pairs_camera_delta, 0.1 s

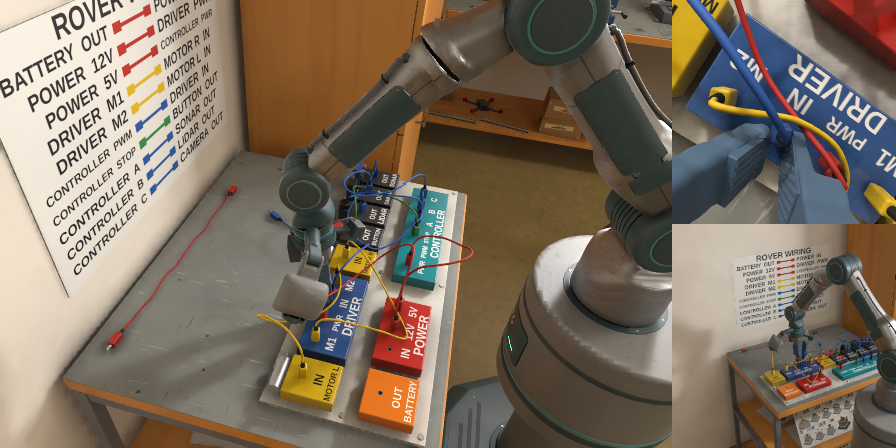R -23 126 892, 9 77 63, 5 63 -77, 11. Base. Camera 726, 5 -76 -65

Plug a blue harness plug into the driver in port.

position x=-1 y=+3 z=+4 rotation rx=+0.0 ry=-4.6 rz=+5.4 grip=-11 | base forward=+0 left=+0 turn_left=+0.0
